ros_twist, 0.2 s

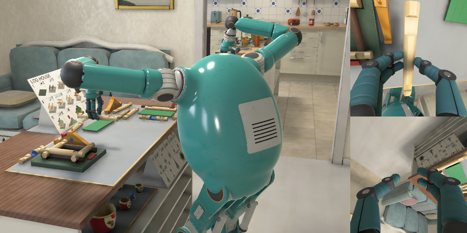R 405 -399 285, 27 -12 -95, 1 99 -12, 32, tips 0 -25 145, 12 24 147, -12 24 147. L 422 346 147, 9 -12 -99, 58 -80 15, 17, tips 0 18 145, 12 -16 146, -12 -16 147. Base. Camera -1129 1068 669, 77 -57 -30, -60 -80 -1

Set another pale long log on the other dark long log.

right_twist: {linear: {x: 0.000, y: 0.000, z: 0.000}, angular: {x: 0.00, y: 0.00, z: 0.00}}
right_gripper: {position: 0.032}
right_thumb: {thumb_x: 0.000, thumb_y: 0.000, thumb_z: 0.000}
right_index: {index_x: 0.000, index_y: 0.000, index_z: 0.000}
right_middle: {middle_x: 0.000, middle_y: 0.000, middle_z: 0.000}
left_twist: {linear: {x: -0.076, y: 0.218, z: -0.008}, angular: {x: 0.00, y: 0.00, z: 0.00}}
left_gripper: {position: 0.002}
left_thumb: {thumb_x: 0.000, thumb_y: 0.000, thumb_z: 0.000}
left_index: {index_x: 0.000, index_y: 0.000, index_z: 0.000}
left_middle: {middle_x: 0.000, middle_y: 0.000, middle_z: 0.000}
cmd_vel: {linear: {x: 0.000, y: 0.000}, angular: {z: 0.00}}
